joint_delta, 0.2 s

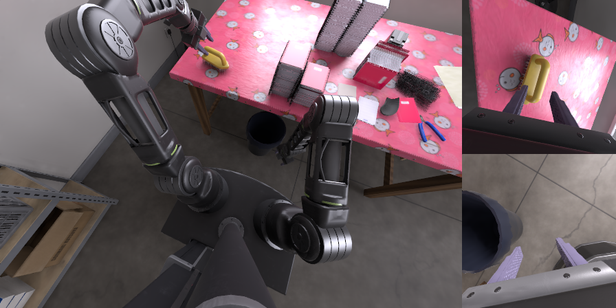R joints -24 71 -25 112 -18 -7 77, 449 -134 432, 17 0 -99, -70 -70 -12, 72. L joints 13 15 -7 89 2 39 56, 634 397 882, 57 -8 -82, 81 -11 57, 48. Torso joints 373. Camera 24 23 1356, 33 14 -93, 39 -92 0

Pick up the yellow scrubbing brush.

R486521494476514505507500 L500500500500500500500500
